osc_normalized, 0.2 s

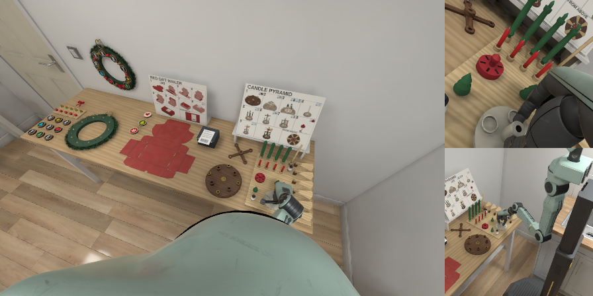R 503 -139 50, 0 0 -100, 100 -1 0, 9, tips 20 36 150, 21 76 151, 8 52 89, -13 48 80. Base. Camera 100 22 936, 57 18 -80, 30 -95 0

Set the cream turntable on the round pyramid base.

[0.000, 0.000, 0.003, 0.000, 0.000, 0.000, 1.00, 0.006, 0.069, -0.025, 0.011, -0.064, -0.023, 0.001, -0.003, -0.017, 0.000, 0.000, -0.023, 0.000, 0.000, 0.000]
